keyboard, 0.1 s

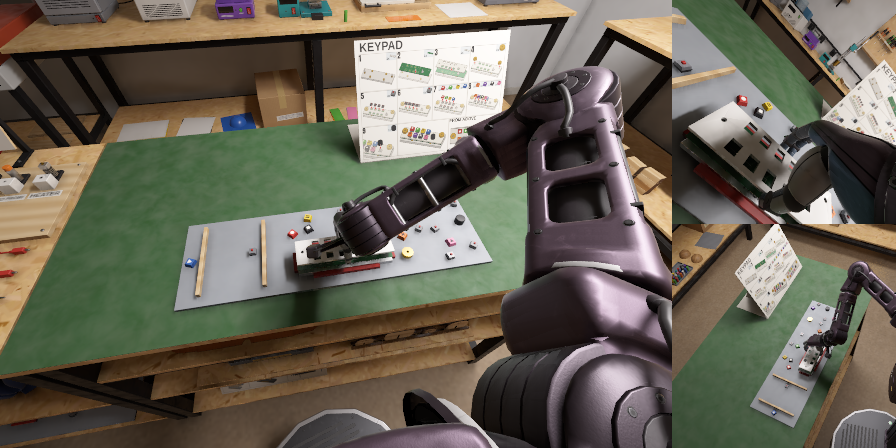R 18 508 346, 4 100 0, -17 1 98, 53, tips 13 5 104, 20 71 105, 5 71 105, -9 35 47, -18 35 42. Base. Head -24 52. Camera 558, 0 78 62, 100 0 0

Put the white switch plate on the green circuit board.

> f1 x15
